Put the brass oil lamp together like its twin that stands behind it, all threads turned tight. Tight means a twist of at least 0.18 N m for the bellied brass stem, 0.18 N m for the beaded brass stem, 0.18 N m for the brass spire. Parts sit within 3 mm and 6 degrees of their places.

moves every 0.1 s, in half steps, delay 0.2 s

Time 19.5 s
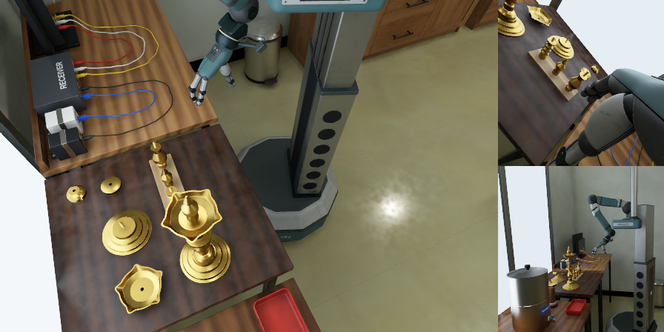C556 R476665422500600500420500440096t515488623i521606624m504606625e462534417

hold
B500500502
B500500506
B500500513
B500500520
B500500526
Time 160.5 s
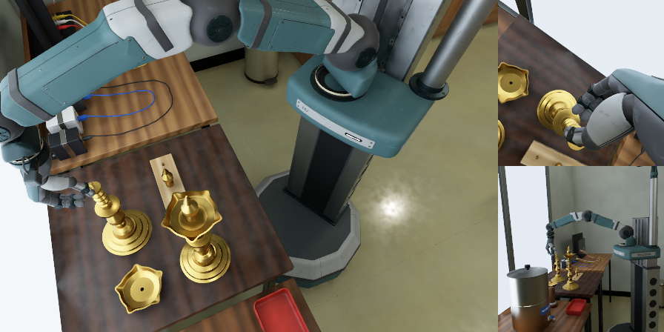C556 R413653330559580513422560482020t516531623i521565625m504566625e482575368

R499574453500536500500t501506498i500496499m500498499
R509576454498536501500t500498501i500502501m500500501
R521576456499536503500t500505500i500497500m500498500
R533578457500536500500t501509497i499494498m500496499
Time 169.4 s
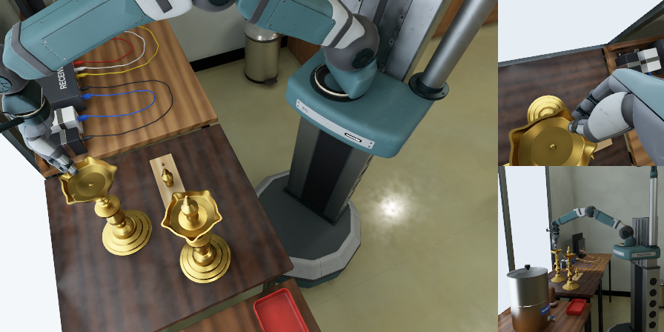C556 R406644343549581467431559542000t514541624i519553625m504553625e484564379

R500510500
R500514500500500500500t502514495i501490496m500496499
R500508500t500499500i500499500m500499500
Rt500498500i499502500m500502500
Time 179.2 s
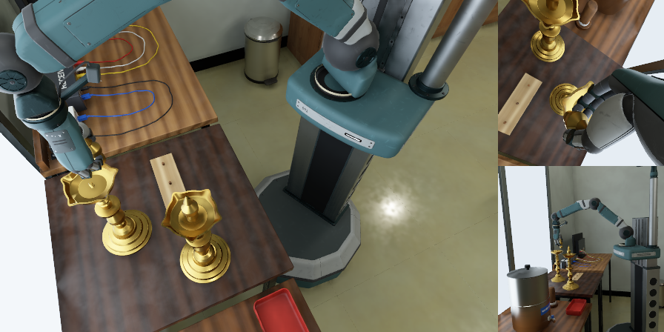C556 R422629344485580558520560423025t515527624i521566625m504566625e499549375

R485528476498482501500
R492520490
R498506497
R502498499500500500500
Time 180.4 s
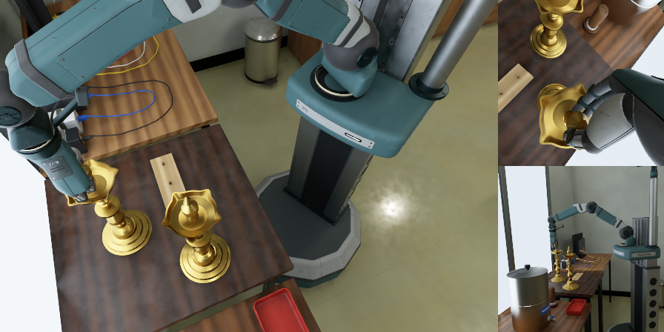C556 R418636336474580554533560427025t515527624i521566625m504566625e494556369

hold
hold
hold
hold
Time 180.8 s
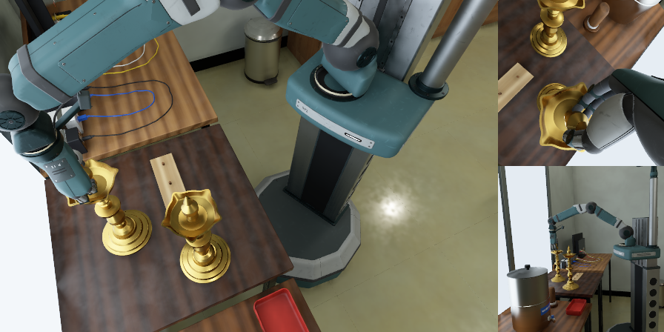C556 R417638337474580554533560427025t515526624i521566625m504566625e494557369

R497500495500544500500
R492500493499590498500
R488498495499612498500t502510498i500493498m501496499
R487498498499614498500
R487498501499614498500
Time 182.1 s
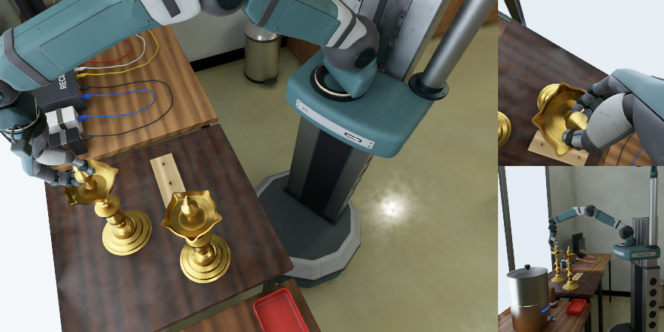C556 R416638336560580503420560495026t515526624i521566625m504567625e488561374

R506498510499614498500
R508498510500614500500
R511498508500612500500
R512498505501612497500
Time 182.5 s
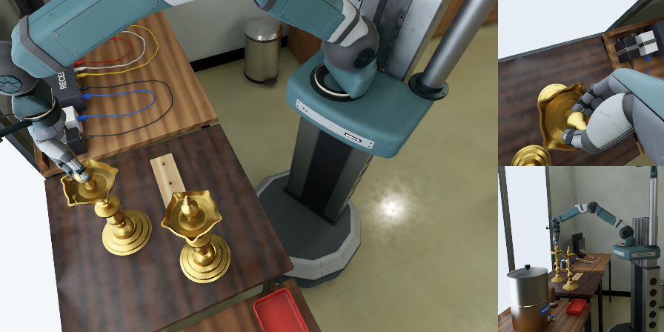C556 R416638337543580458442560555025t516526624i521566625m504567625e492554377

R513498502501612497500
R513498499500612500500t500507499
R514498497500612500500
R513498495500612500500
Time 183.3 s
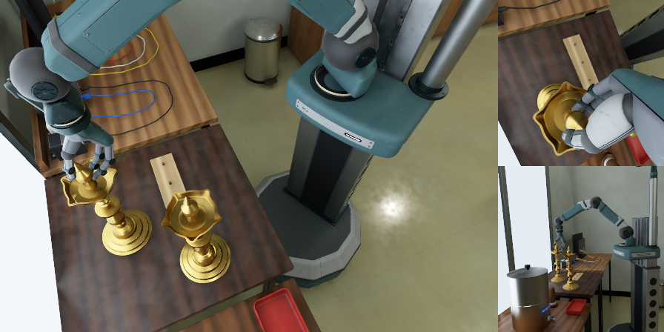C556 R417638338457580458558560555026t516526624i521566625m504567625e500547376

Rt500496500i500504500m500504500
Rt499497500
Rm500502500
R498500501500492500500
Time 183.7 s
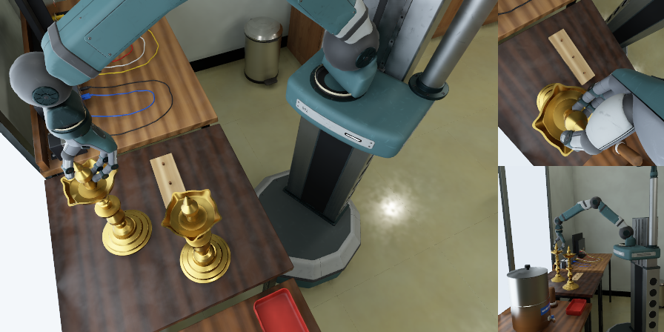C556 R417638337452580465565560547032t517523624i522570626m504570626e500547376

R495498503500454500500t500501500i500501500m500502500
R491498505500410500500t499500500m500501500
R490500506500388500500
R489502504500384500500t499499500i499501500
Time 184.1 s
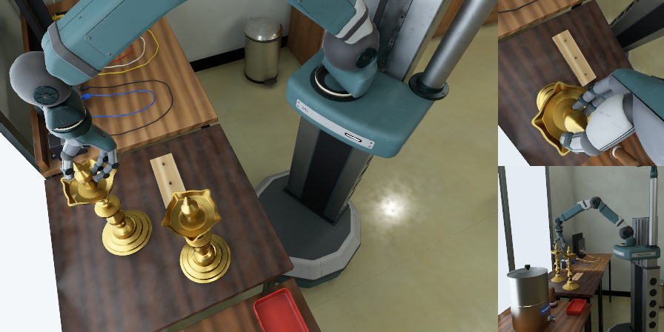C556 R417638337457580459558560555035t516522624i522571626m504572626e500547376

R487500501500384500500
R487500498500384500500
R490500494500382500500
R492500493498382501500
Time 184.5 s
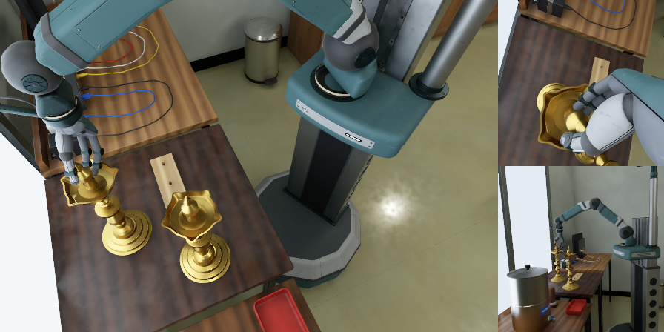C556 R416638337502580440499560580037t515521624i521573626m504573626e497549378

R492500490498384501500
R494500490498384501500
R498500488500382500500
R500500488500382500500
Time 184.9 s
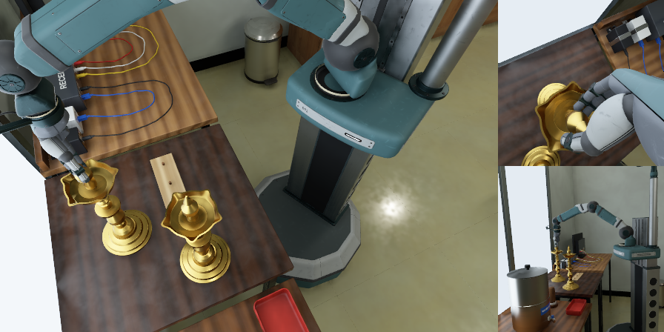C556 R416638337546580461439560552037t515521624i521573626m504573626e491556377

R500500488500384500500
R503500489500384500500
R508500489500384500500
R510500492500382500500
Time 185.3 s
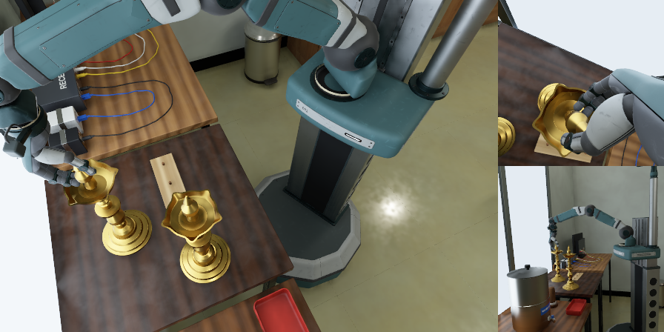C556 R416638336560580509421561488037t515521624i521573626m504573626e487563373

R510500494500384500500
R511500496500384500500
R511498499500384500500
R512498500500382500500
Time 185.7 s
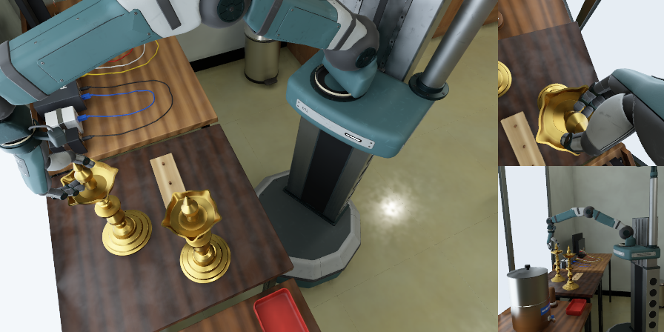C556 R417638336533580551457560433037t515521624i521573626m504573626e488564369

R511500503500382500500
R510500506500384500500
R508500507500384500500
R509500509502384499500
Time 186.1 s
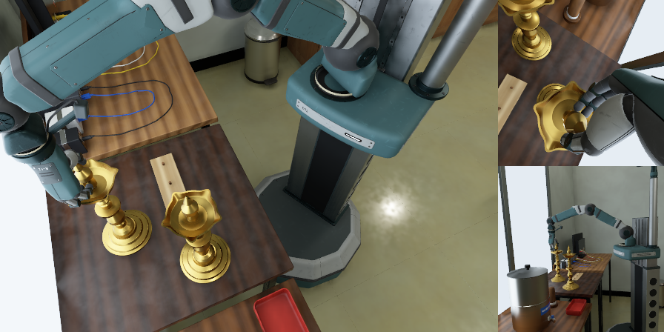C556 R417638336483580558522560423037t515521624i521573626m504573626e492559368

R506500510502384499500
R504500511500384500500t500501500i500498499m500499499
R501500513500382500500t500505499i500495499m500497499
R500498512502390499500t501508499i500494499m500497499
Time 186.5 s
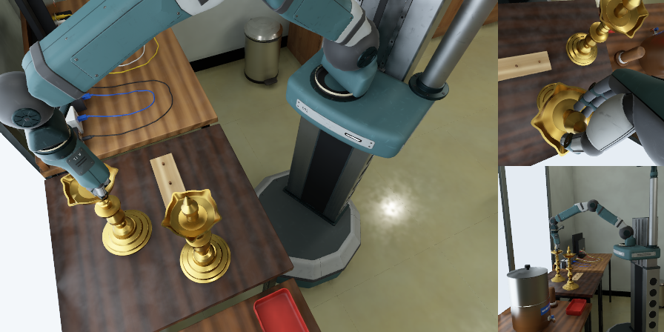C556 R417638337446580526572560465037t515521624i521573626m504573626e497552371

R498500505500430500500t501509498i500494499m500497499
R498500501500474500500t500506499i500496499
R500500500t500505499i500496499m500498500
R502500499500508500500t499505499i500495499
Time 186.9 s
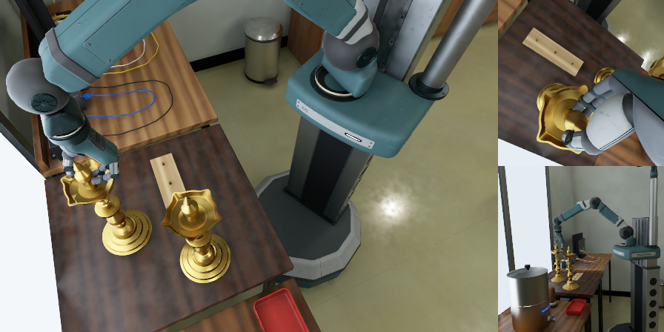C556 R417638337442580484577560521029t516526623i521568625m504570624e500548374

R502500495500546500500t499506499
R501500490500590500500i500494499m500499500
R502500487500612500500t501507499m500498500
R499500487500616500500
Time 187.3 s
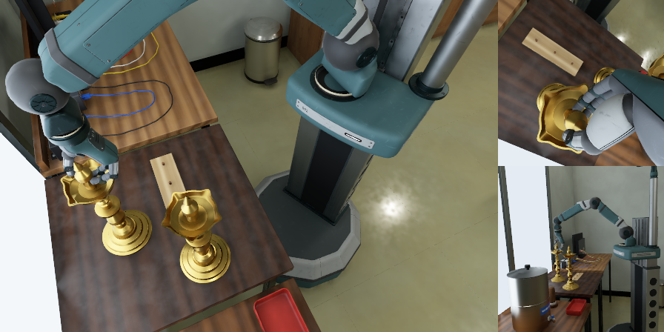C556 R417638337441580491579560512027t515526623i521568625m504568624e500548373

R497500486500616500500i499494499
R493500488501616502500
R492500490499616503500
R491500491499618503500
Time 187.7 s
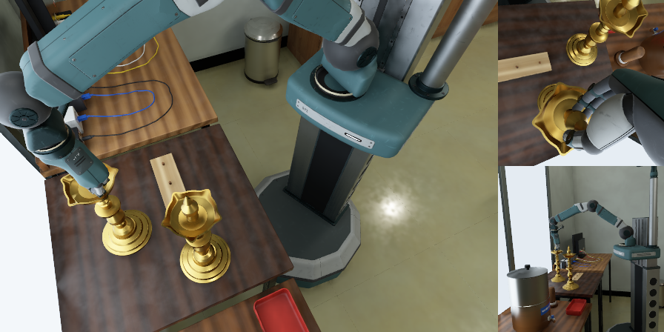C556 R417638337454580538563560451027t515526623i521567625m504568625e496554370

R489500492500618500500
R488500495500616500500
R488500500500616500500
R488500502501616502500
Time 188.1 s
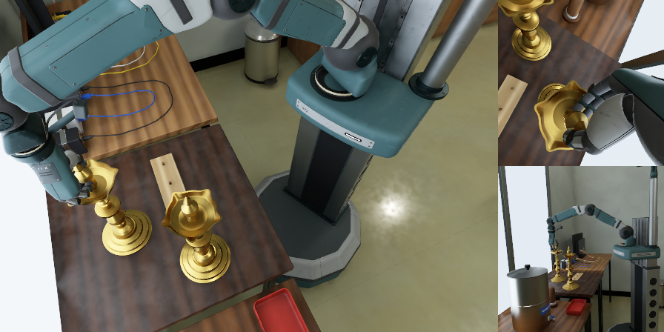C556 R417638336498580560504560420027t515526624i521567625m504568625e490561368

R489500504500616500500
R490500506500616500500
R490500508500616500500
R492500511500618500500
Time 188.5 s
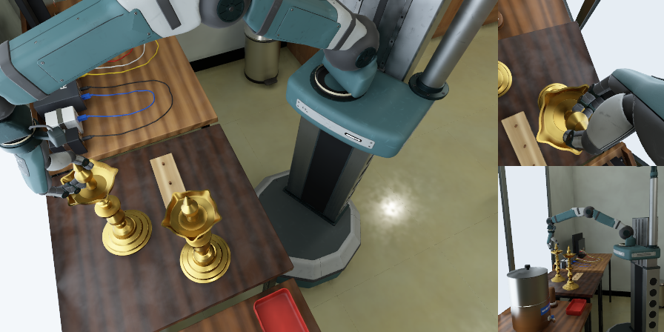C556 R417638336543580542443561444027t514526624i521567625m504568625e487565370

R496500514500618500500t503508499m500498499
R498500513500616500500
R502500512500616500500t502508499i500495499m500496499
R505500513500618500500
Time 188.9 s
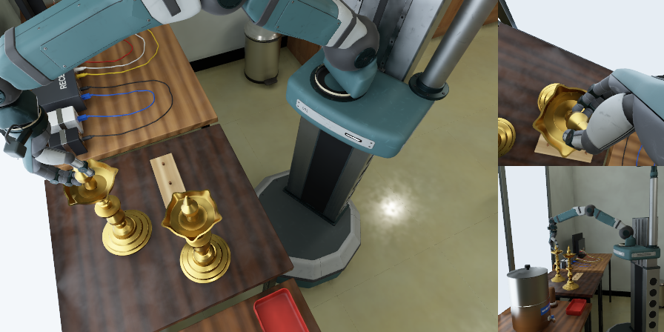C556 R416639336560580496420560505026t515526624i521566625m504568625e488561374

R509500511500618500500
R509500509500616500500t500508498i500494498
R513500507499616498500
R514500504501616497500
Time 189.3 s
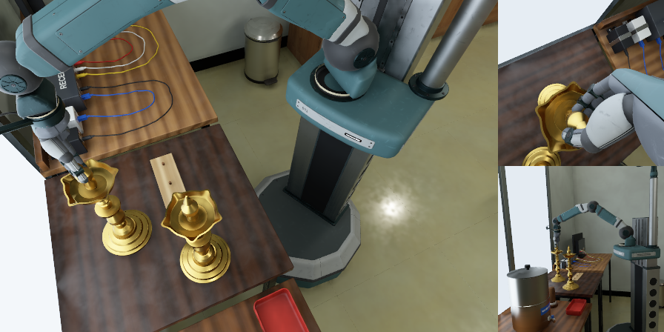C556 R416639337536580452451560563025t517527624i521566625m504568625e493553377

R514500501499616498500
R515498498500616500500t498507499i499494499
R515498494500616500500
R512500493500610500500t499506499i499495499m500497499
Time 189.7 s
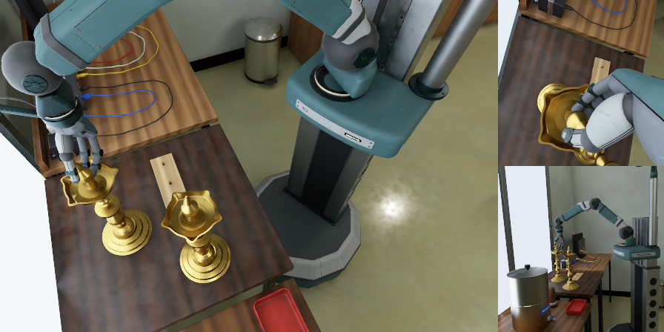C556 R416639337489580441515560578025t517527624i522566625m504568625e498548378

R508500493500572500500t500502499i500498499m500499499
R506500494500530500500t500499500i500501500m500501500
Rt500497500i500503500m500503500
R501498497500500500500t500497500i500504500m500504500
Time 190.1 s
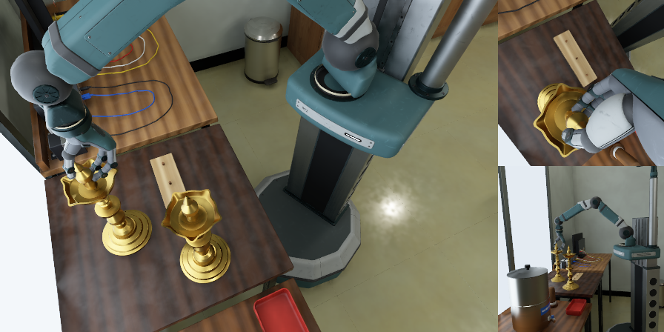C556 R417639338452580463563560549026t517527624i522566625m504568625e500547376

hold
hold
R495500503500452500500
R491500505500406500500
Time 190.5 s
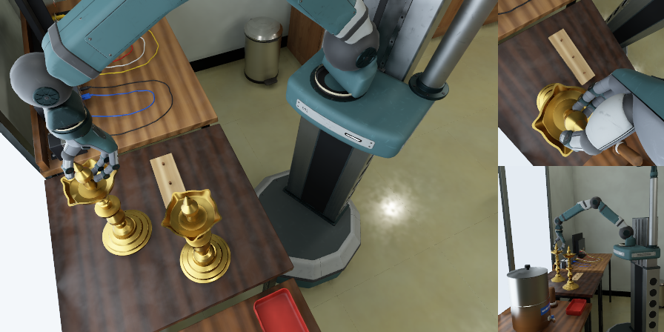C556 R417639337452580465565560547033t517523624i522570625m504571625e500547376

R490500506500386500500t499499500i500501500
R488500502500384500500t498499500m500501500
R488500500500382500500i499501500
R487500498498382501500t499499500i499501500
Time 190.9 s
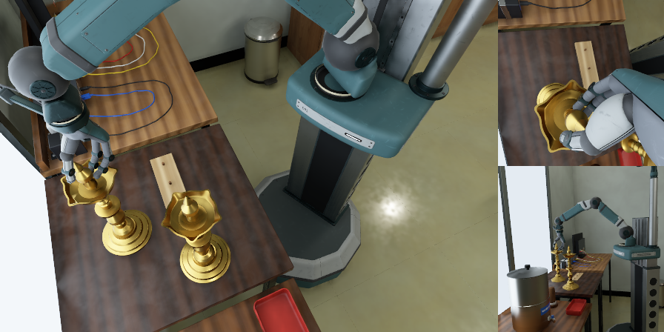C556 R416639337477580445532560573034t517523624i522571625m504572625e499548377

R488500495498384501500
R492500493500384500500
R492500490500382500500
R494500490498382501500
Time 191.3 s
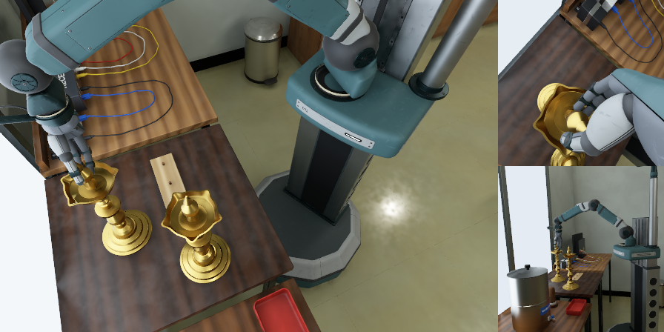C556 R416639337526580446466560572036t516522624i521572625m504573625e494552378

R496500489498384501500
R500500488500384500500
R502500487500382500500
R505500488500382500500
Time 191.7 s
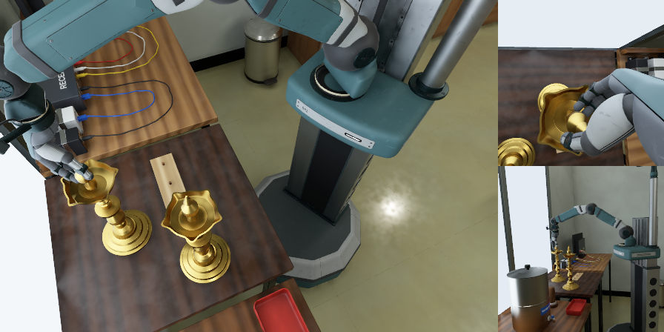C556 R416639336558580483423560522036t516521624i521572625m504573625e489559375

R506500490500384500500
R510500492500384500500
R510500494500384500500
R511500496500384500500t499499500
